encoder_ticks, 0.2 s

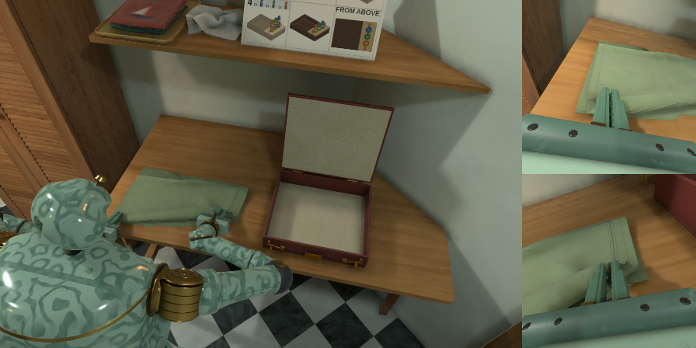R joints 57 46 -82 121 16 -92 -63, 546 -190 44, 88 -6 -47, -7 -100 -1, 9. L joints 58 54 -105 131 -9 -96 -47, 453 195 34, 95 -7 -32, -7 -100 0, 3. Torso joints 253. Base. Camera -223 -492 1184, 65 13 -75, 21 -98 1
2694,2572,1116,3420,2226,1006,1332,9,2708,2664,852,3539,1948,954,1514,3,253,0,0,2048

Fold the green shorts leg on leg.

2711,2576,1107,3424,2207,1003,1343,5,2729,2675,873,3573,1967,943,1493,0,254,0,0,2048
